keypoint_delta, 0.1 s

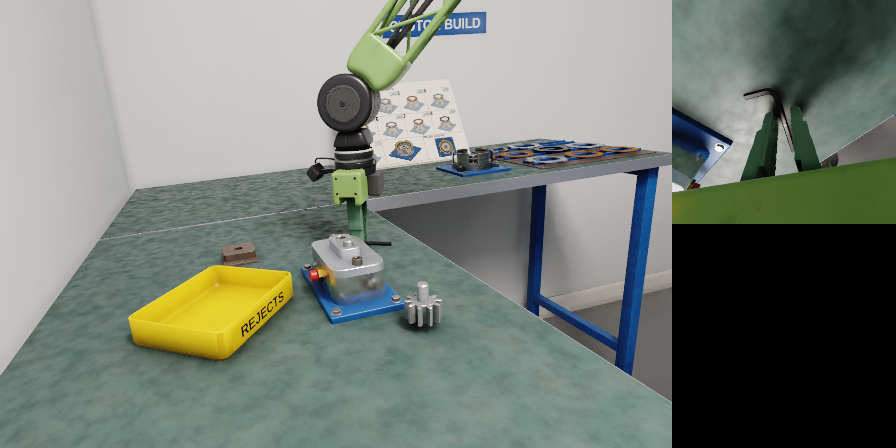R 21 263 731, 0 100 0, 30 0 95, 18. Base. Camera 260, -2 29 96, 100 8 0

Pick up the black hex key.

R500501500505500517495500483 B500500500
